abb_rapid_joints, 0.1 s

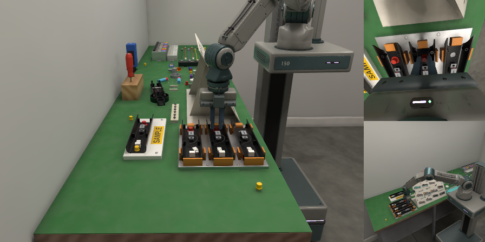R joints 24 66 -27 77 35 45 119, 525 -396 40, 0 0 -100, 2 100 0, 15. Torso joints 612. Base. Camera 1407 -516 446, -91 1 -40, 1 100 -1
MoveAbsJ [24.4,65.8,-26.9,77.1,35.1,45.4,118.9], vmax, fine, tool0;
g_MoveTo 14.6;
Set_torso [612.1];
Set_base [0.0,0.0,0.0];

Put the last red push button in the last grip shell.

MoveAbsJ [25.1,64.7,-27.7,75.9,34.3,47.7,118.9], vmax, fine, tool0;
